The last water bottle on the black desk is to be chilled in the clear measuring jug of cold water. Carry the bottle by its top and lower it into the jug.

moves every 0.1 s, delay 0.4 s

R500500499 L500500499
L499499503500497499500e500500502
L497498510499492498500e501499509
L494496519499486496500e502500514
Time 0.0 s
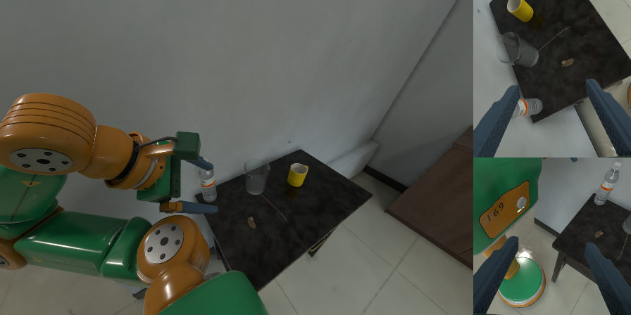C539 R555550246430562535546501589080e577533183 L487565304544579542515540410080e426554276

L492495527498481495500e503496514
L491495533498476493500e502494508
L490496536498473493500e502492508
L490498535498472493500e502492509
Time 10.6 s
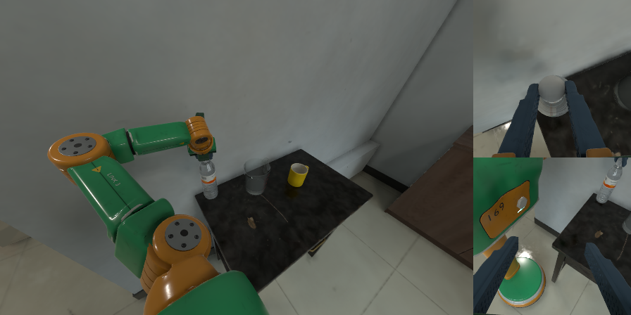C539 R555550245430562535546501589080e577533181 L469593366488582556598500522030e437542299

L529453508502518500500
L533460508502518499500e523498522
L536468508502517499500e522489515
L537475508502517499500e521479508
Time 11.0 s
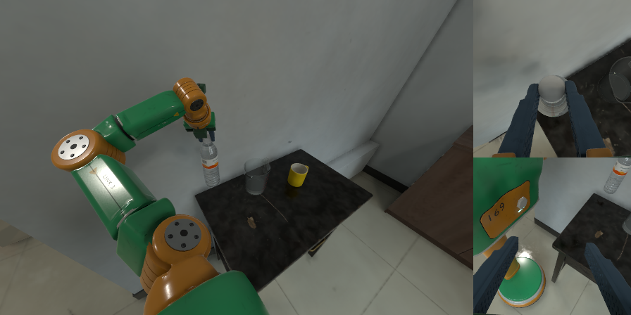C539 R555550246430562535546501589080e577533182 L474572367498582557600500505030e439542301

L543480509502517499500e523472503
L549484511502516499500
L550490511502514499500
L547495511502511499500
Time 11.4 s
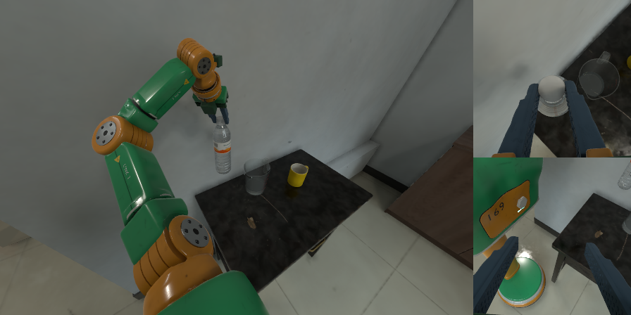C539 R555551245430562535546501589080e577533181 L488559371512582555598500479030e448539310

L538498509502508498500
L531499507502505498500
L523499503
L516499501502501499500
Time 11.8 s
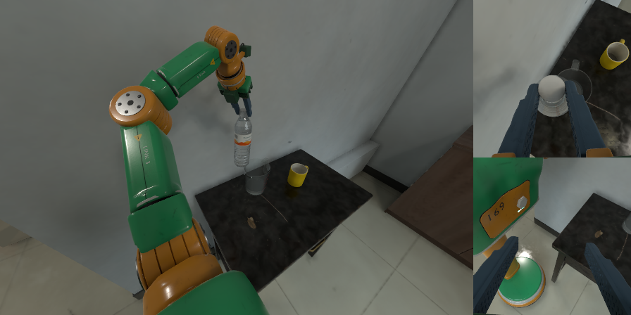C539 R555551245430562535546501589080e577533181 L509555376524583551591500458030e460528311

L509498499
L503497498
hold
hold
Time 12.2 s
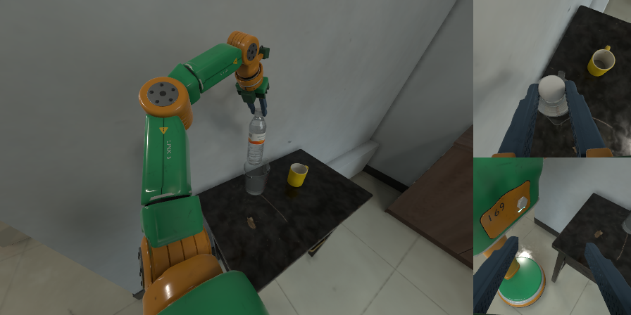C539 R555550245430562535546501589080e577533181 L521556380528582550588499452030e471525313

L499497497501500500500
hold
L500500497
L500507497
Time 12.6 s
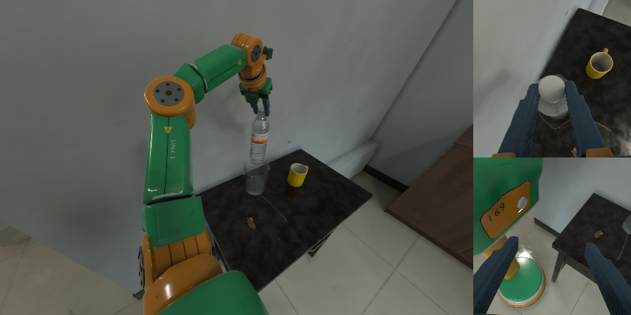C539 R555550245430562535546501589080e577533181 L522556380528582551588499452030e473525313

L500516498
L500526498
L500535498
L500541497501501500500
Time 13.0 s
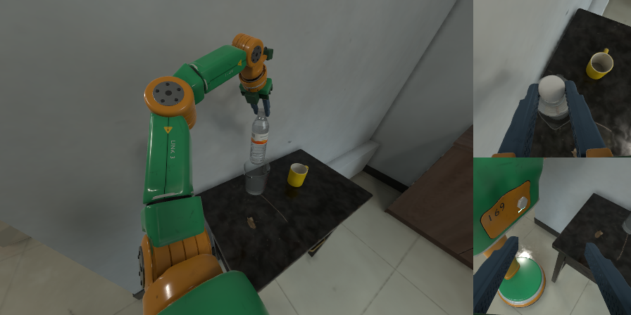C539 R555550245430562535546501589080e577533181 L523557380528581551588500452030e473525313

L500542496
L499541496
L499540496
L499535496e500515506
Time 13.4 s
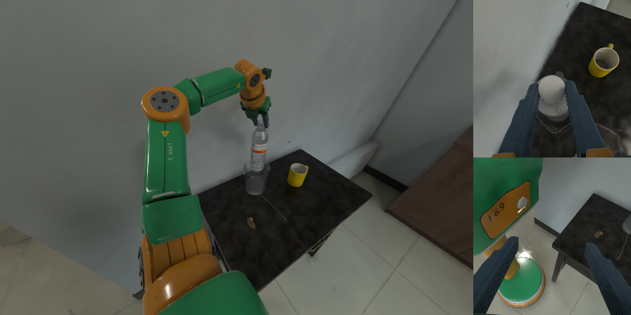C539 R555550245430562535546501589080e577533181 L523571381528581552588500452030e469529315

L499528496
L498521497
L498516497
L499511497
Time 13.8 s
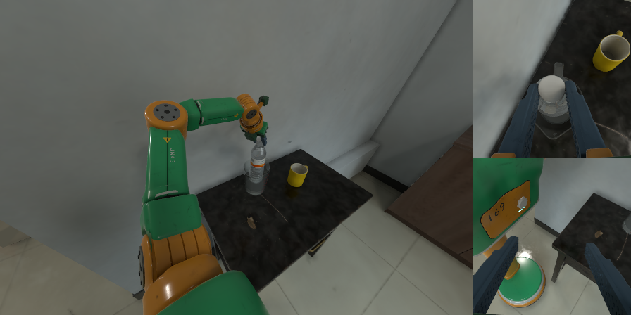C539 R555550245430562535546501589080e577533181 L523589381528581552588501452030e466536317

L499507497
L499503497499500500500
hold
L499503499
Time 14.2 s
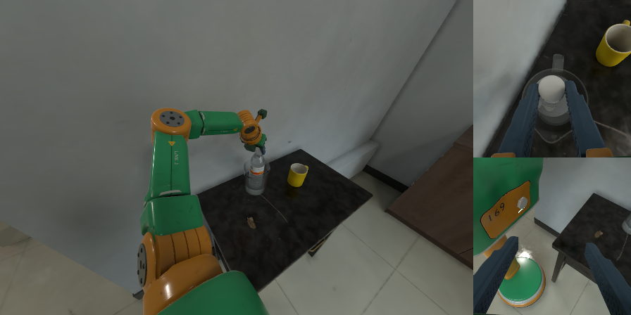C539 R555550245430562535546501589080e577533181 L523599381528581552588501452030e466540319

L499503498499500500500
hold
hold
L499499499500500500500
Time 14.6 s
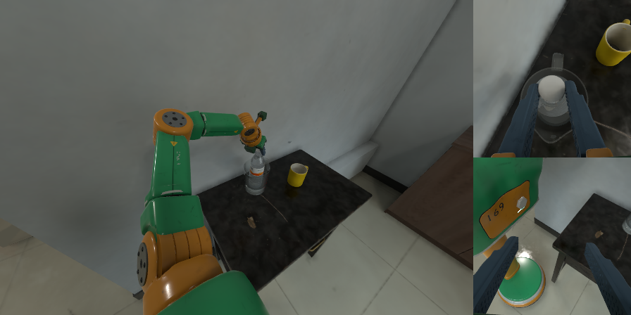C539 R555551246430562535546501589080e577533183 L523600382528580552588501452030e467540320

hold
hold
hold
hold
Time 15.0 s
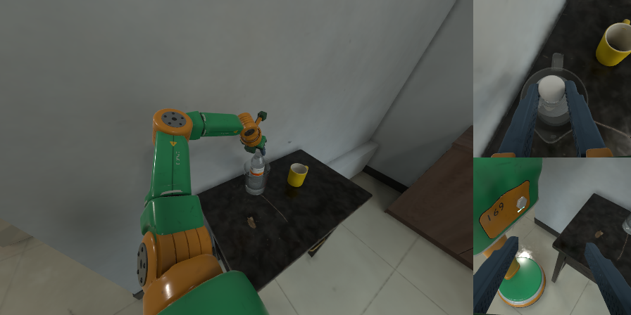C539 R555551246430562535546501589080e577533183 L523599382528580553588501452030e467540320

L499498497
L499498498
hold
hold
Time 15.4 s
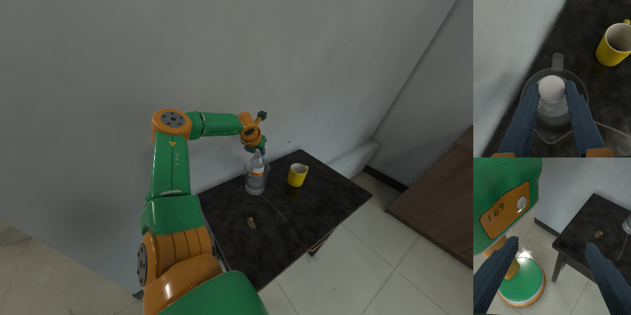C539 R555550246430562535546501589080e577533182 L523599382528580552588501452030e466540319

hold
hold
hold
hold
